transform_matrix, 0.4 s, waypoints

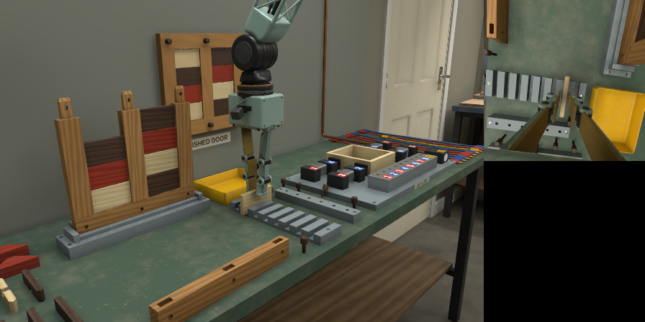R 793 99 56, 0 0 -100, 100 0 0, 23. Base. Camera 87 803 412, 71 -65 -28, -69 -73 -3
matrix: 0.001 1.000 0.002 0.793 1.000 -0.001 0.005 0.099 0.005 0.002 -1.000 0.056; gripper: 0.023
base: 0.000 0.000 0.000

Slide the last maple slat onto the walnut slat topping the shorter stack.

matrix: 0.010 1.000 0.001 0.793 1.000 -0.010 0.004 0.099 0.004 0.001 -1.000 0.056; gripper: 0.000
